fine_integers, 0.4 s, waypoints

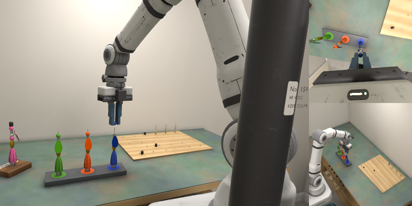R 488 202 191, 0 0 -100, 34 -94 0, 13. Base. Camera -245 342 376, 92 -36 -15, -35 -93 6
48756,20160,19132,30939,5450,-25,1275,0,0,0

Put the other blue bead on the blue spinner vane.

48717,20112,17799,30936,5456,-27,0,24,6,0
